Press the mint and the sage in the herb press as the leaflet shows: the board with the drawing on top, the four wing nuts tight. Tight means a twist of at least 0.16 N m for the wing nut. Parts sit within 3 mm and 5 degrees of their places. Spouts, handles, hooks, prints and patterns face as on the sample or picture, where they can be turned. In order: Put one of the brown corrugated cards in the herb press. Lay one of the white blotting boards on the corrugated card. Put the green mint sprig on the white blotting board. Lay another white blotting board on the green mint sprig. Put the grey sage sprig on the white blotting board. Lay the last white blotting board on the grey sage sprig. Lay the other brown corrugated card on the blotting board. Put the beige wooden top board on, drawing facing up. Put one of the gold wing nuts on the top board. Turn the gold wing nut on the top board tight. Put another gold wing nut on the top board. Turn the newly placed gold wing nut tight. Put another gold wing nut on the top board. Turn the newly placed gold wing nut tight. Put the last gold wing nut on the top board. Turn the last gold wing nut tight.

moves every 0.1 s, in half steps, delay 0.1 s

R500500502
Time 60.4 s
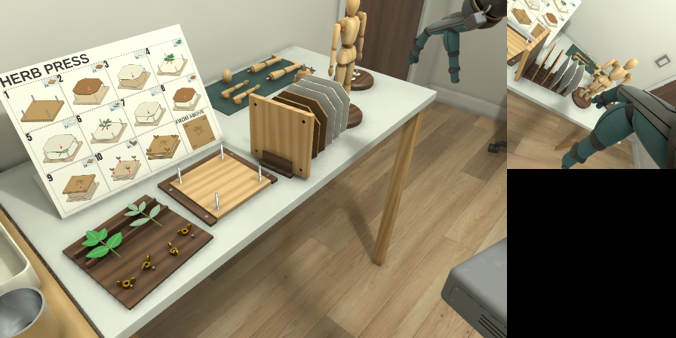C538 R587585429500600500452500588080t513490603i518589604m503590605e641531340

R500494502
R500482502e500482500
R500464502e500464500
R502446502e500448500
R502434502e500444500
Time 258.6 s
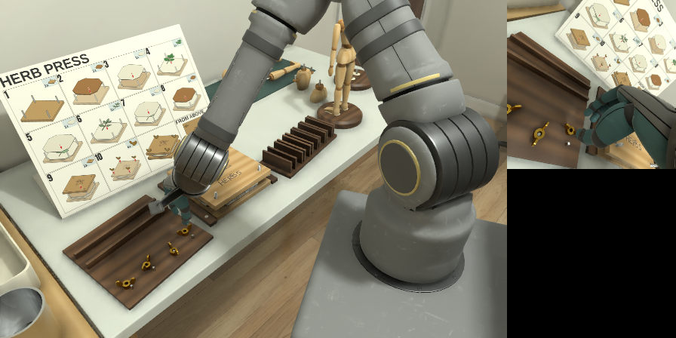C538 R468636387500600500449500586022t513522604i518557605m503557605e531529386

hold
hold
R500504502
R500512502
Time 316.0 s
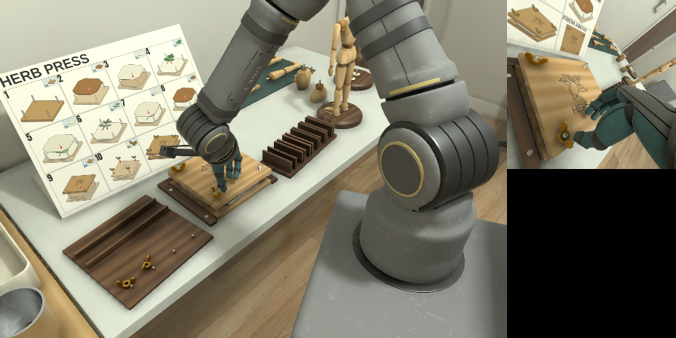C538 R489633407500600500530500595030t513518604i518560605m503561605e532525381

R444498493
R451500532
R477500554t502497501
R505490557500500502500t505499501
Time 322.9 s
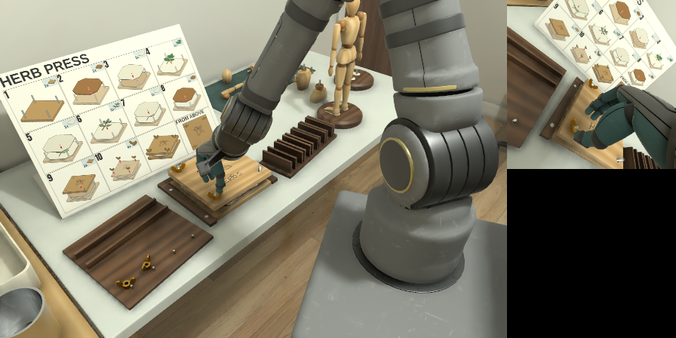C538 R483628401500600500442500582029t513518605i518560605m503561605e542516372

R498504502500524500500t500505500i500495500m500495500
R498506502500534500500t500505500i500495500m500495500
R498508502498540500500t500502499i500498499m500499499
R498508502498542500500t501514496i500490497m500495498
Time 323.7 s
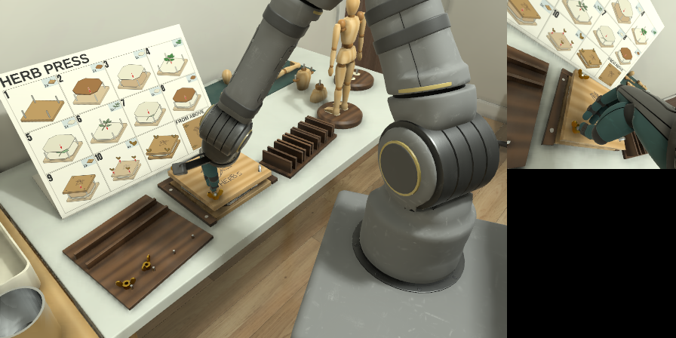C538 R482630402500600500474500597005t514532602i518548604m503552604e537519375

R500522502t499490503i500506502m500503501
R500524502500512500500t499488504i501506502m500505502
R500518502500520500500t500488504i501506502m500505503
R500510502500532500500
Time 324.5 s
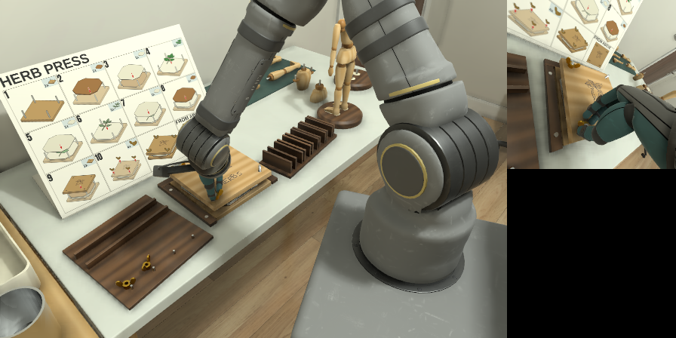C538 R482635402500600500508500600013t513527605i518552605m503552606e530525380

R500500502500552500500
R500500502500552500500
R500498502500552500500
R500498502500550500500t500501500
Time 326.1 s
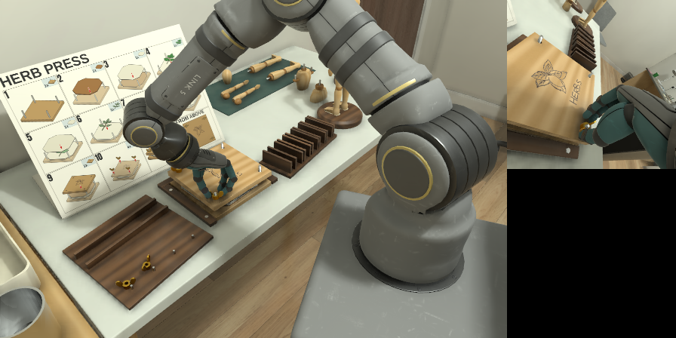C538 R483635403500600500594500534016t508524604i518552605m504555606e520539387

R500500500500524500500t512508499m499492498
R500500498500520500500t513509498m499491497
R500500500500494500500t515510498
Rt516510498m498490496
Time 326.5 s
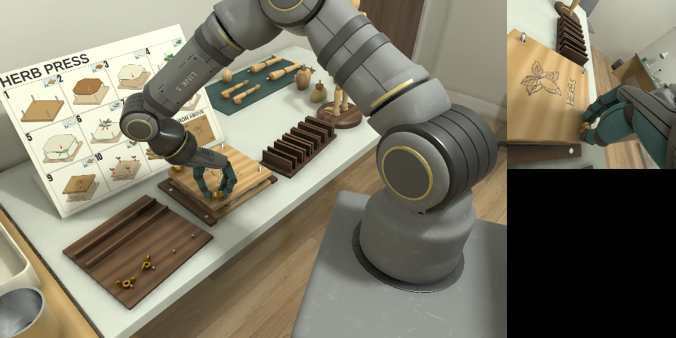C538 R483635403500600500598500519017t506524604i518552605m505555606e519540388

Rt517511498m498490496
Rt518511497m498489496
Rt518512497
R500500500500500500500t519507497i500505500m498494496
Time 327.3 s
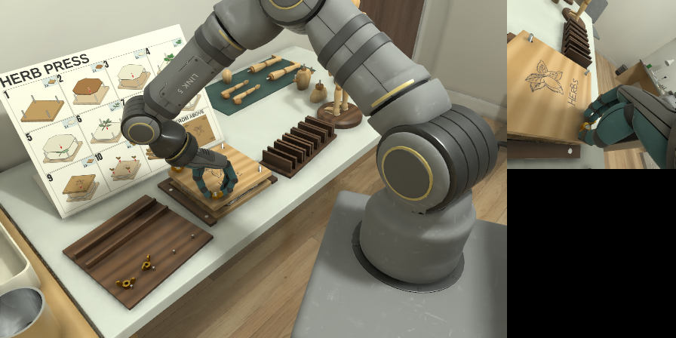C538 R483635403500600500596500528020t509523604i518556605m504555605e519539387

R500496498500462500500t521507496m498495497
R498486500500462502500t520507496
R497474508500472502500t514506497m500495498
R495460510500482500500t512504498
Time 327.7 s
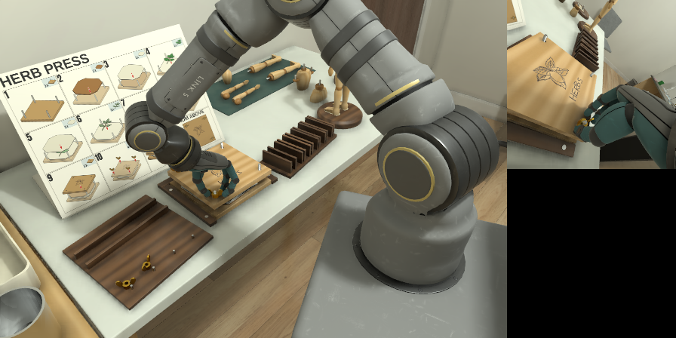C538 R483634401500600500588500547017t520525603i518557605m501554603e520536386

R496452506500488500500t509503499m501500500
R489454493500484500500t506502499m501504502
R476468474500474500500t502501500m501505503
R456486444500454500500t494498501m501505502
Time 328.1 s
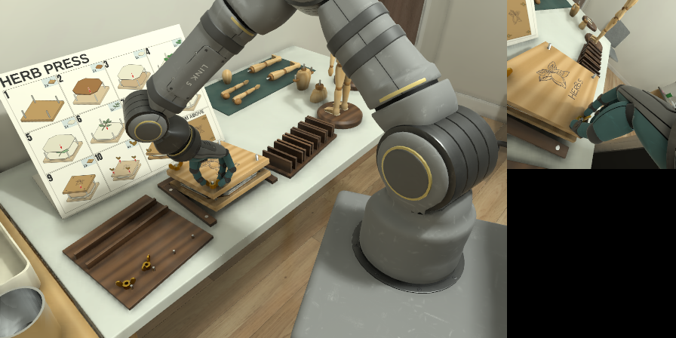C538 R482628402500600500583500556015t529526603i518557605m502552603e523532383

R433504412500432500500t488496502
R415516389500416500500t488496502
R406524374500406500500t490497501
R401528367500400500500
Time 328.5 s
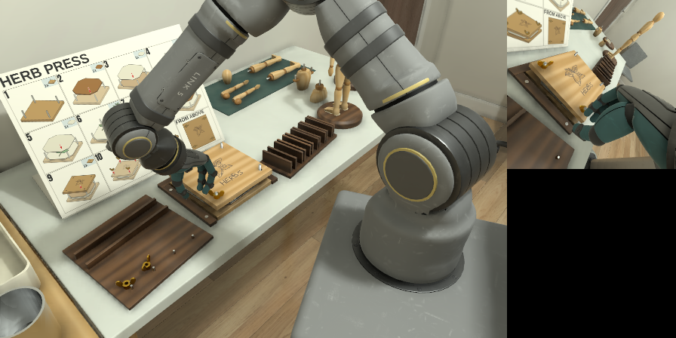C538 R473627390500600500561500579020t519524604i518557605m503557605e519531379

R401530367500398502500
R406530374500404502500t498500500
R419526391500414502500t499500500e458530468
R435520414500432502500
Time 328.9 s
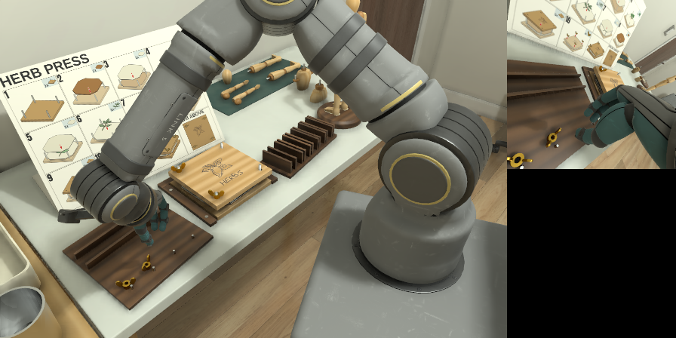C538 R457632369500600500510500600022t513522604i518557605m503557605e511535371

R455516440500452500500
R473510464500470500500
hold
R494500496
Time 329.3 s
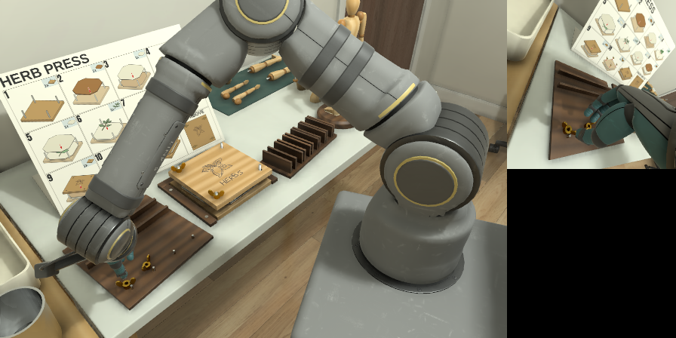C538 R448635357500600500477500597022t513522604i518557605m503557605e506538368

R498500500498498502500
hold
hold
R502498502500500500500
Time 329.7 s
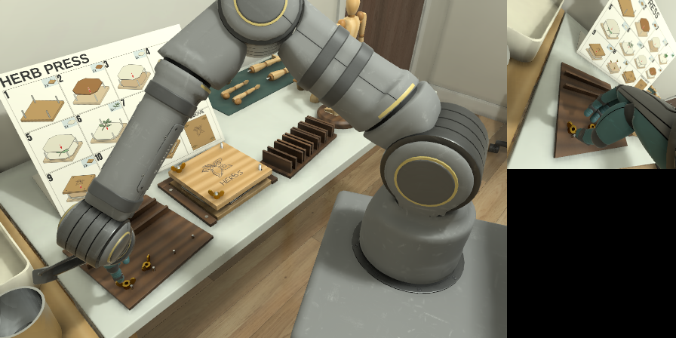C538 R448635356500600500475500597022t513522604i518557605m503557605e506539368

hold
R502504502500502500500
R500512502500504500500
R500526504500506500500
R502536504500508500500
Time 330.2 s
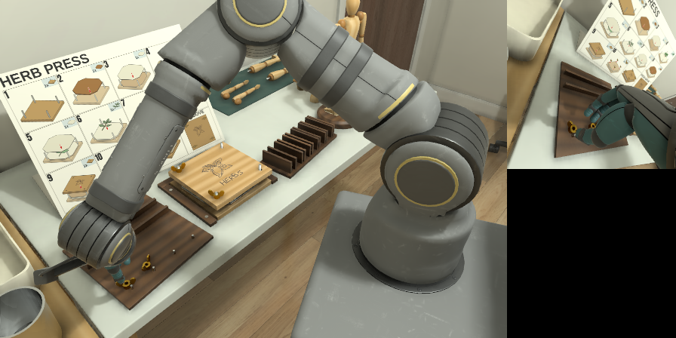C538 R448636356500600500476500597022t513522604i518557605m503557605e506539368

R502542504500510500500
R502542502
R500532502500506500500
R502522502
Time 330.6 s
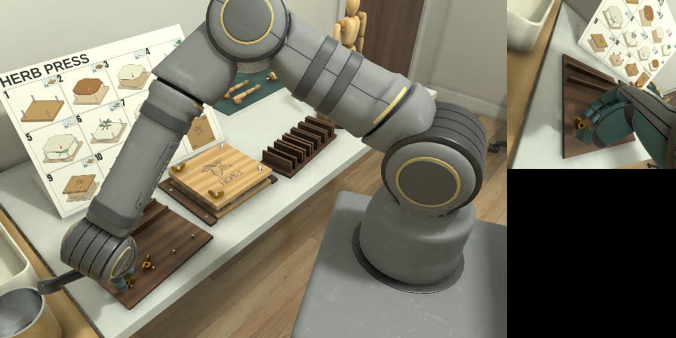C538 R448643357500600500480500598022t513522604i518557605m503557605e503543367

hold
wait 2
Rt500503500i500497500m500498500
Rt500505500i500495500m500495500
Ri500494500
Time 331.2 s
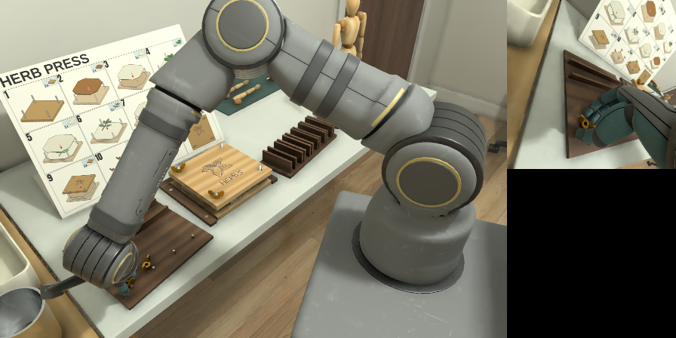C538 R448645357500600500481500598021t513522604i518556605m503557605e502545367

Rt500504500i500494500m500495500
Rt500504500i500493499m500495500
Rt500504500i500493499m500495500
Ri500496500m500495500
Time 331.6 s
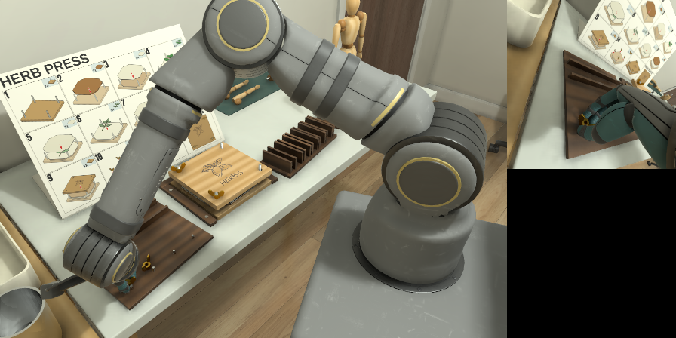C538 R448645357500600500481500598010t513528605i518551606m503550605e502545367

Rt500499500i500499500m500495500
Rt500503499i500497499m500499500
Rt500508498i499494498m500500499
Rt501513496i499492497m501499498
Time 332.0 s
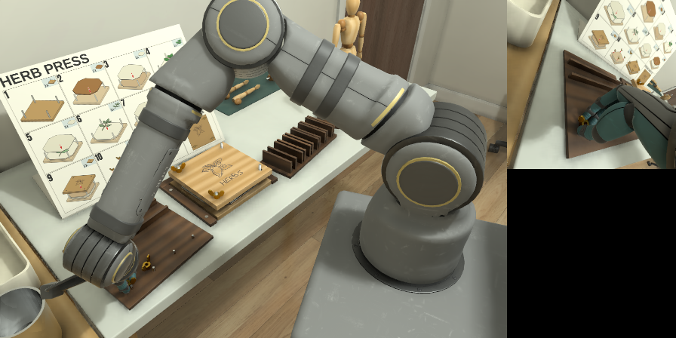C538 R448645357500600500481500598008t513527605i518549606m503546606e502545367

Rt501513496m501498498
R500500502t501513496i500492497m500496498
Rt501512496
hold
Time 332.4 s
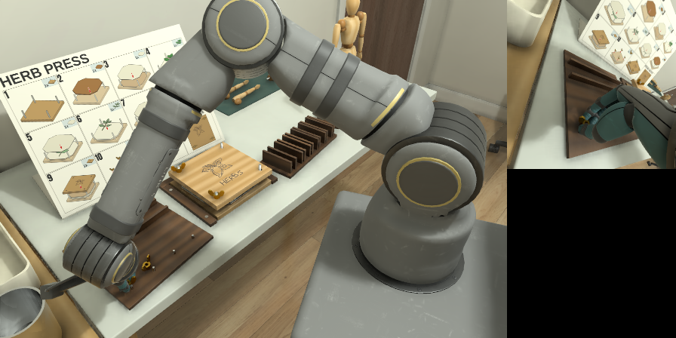C538 R448645357500600500481500598005t513529604i518548606m504548605e502545367

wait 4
R500500502
hold
hold
R500496502
R500490502
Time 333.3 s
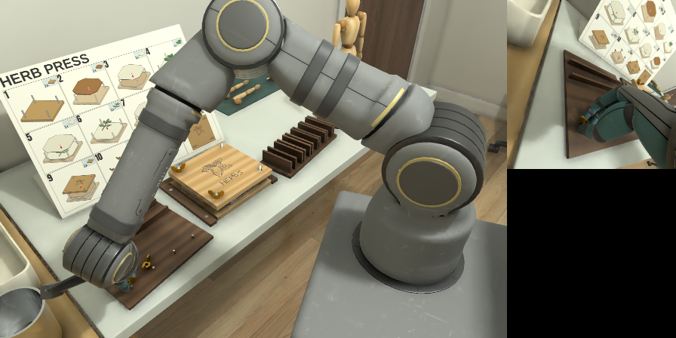C538 R448645357500600500481500598005t513530604i519547605m503547605e502545367

R502480504
R505472508500496500500
R512462527500492500500
R520458552500484500500
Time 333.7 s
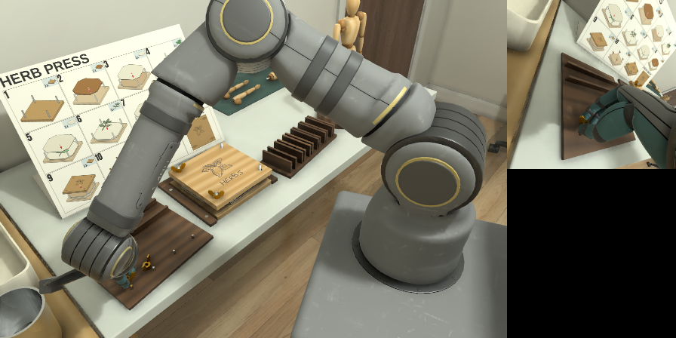C538 R448642357500600500480500598005t513530604i519547605m503547605e503543367

R531458587500476498500
R543462616500468498500
R553466637500462500500e596434548
R562468644500460500500e605436541
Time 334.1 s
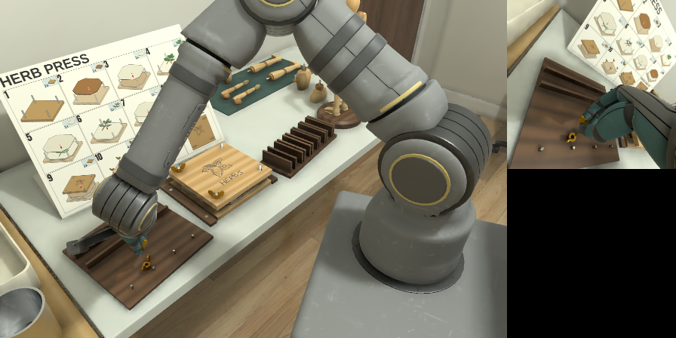C538 R453635371500600500467500594005t513530604i519547605m503547605e512534372

R566472646500460500500e604444531
R568474646500460498500e599452520
R566478650500460500500
R562482650500458500500
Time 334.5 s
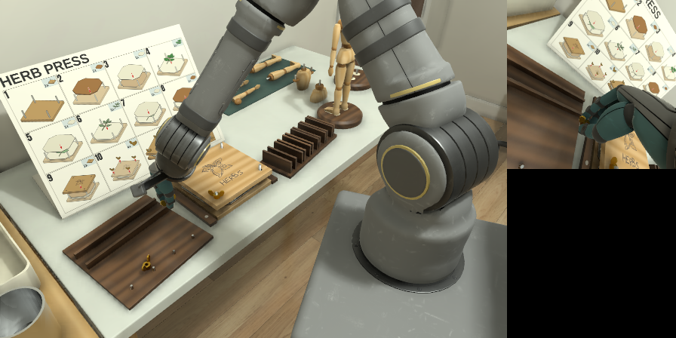C538 R463631395500600500446500584005t513530604i519547605m503547605e528525378

R560486651500458500500
R560486651500458500500
R560486651500460500500t502511496
R560486646500460500500
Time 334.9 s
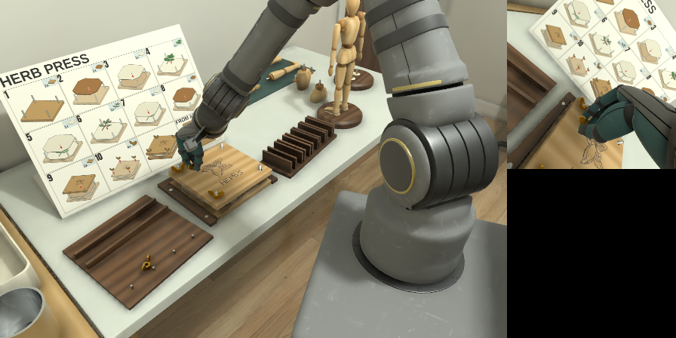C538 R473628420500600500428500570005t513530604i519547605m503547605e539522382

R551488631500464500500
R543492612502470500500
R529496583502478500500e492522523
R519498556500486500500e492518519
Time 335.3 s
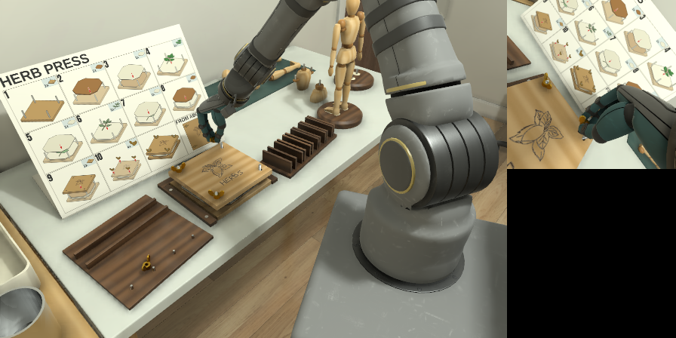C538 R481627440500600500416500554005t513530604i519547605m503547605e541524385

R509498531500492500500
hold
hold
hold
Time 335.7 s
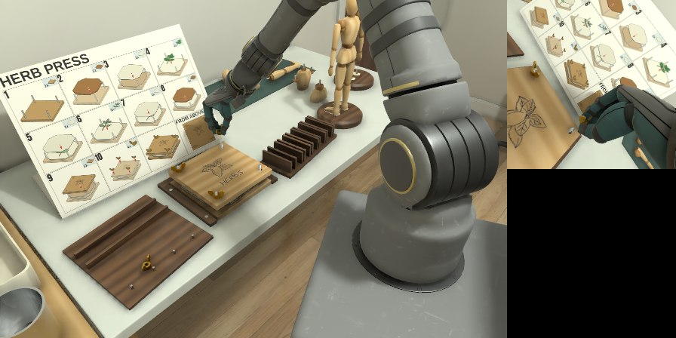C538 R483627446500600500413500550005t513530604i519547605m503547605e540527388

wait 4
R498500498
hold
R498500498500498500500
hold
hold
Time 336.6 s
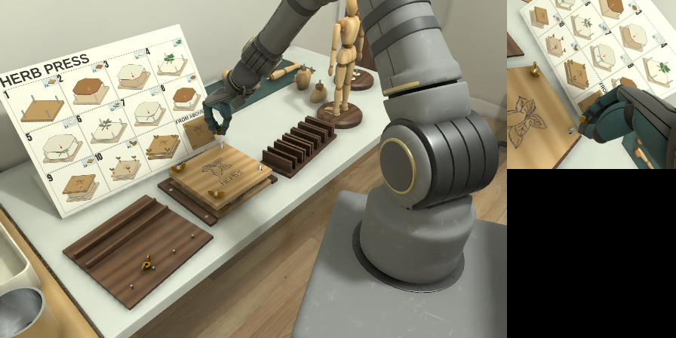C538 R483627446500600500413500550005t513530604i519547605m503547605e540527388

hold
R500500500
R500504500
R500508502
R500512502
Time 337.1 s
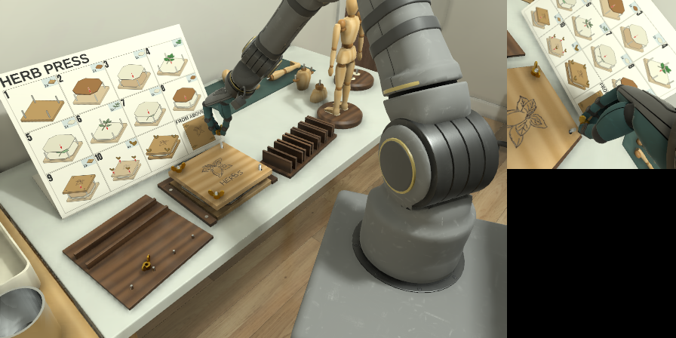C538 R483627446500600500413500549005t513530604i519547605m503547605e540527388

R502512502
R502514502i498491497
R502514502
R500514500
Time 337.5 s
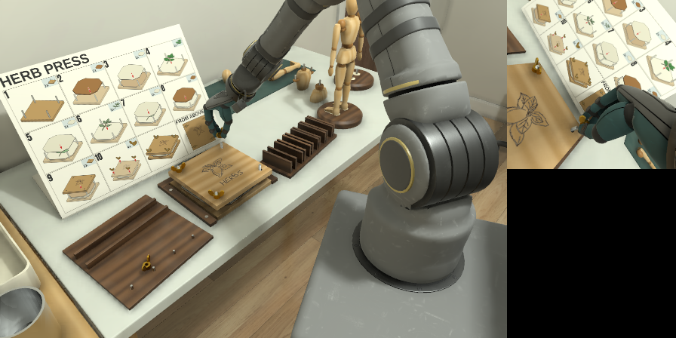C538 R483629446500600500413500549005t513530604i518548606m503547605e540528389

R500514500
R500514500
R500514500
R500514500
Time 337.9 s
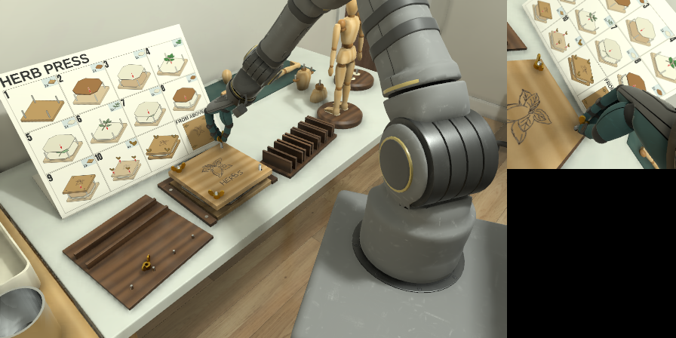C538 R483632446500600500413500549005t513530604i517548606m503547605e541529391

R500514500500506500500
R500512500500514500500
R500512500500524500500
R500508502500530500500
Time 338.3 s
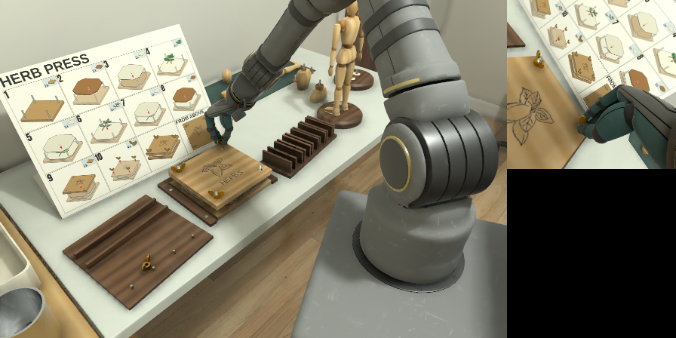C538 R483634446500600500415500553005t513530604i517548606m503547605e542530392

R500506500500528500500
hold
hold
Rt500511497m501497499
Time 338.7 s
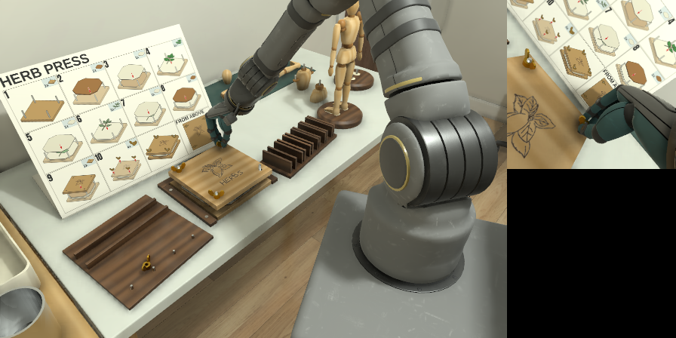C538 R483635446500600500423500564005t514529604i517548606m503547605e542531393

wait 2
Rt500506498i500496498m500498499
Rt500500499i500499500m499500500
Rt500499500i500501500m500501500
Rt500499500i500502500m500502500
Rt500498500i500502500m500503500
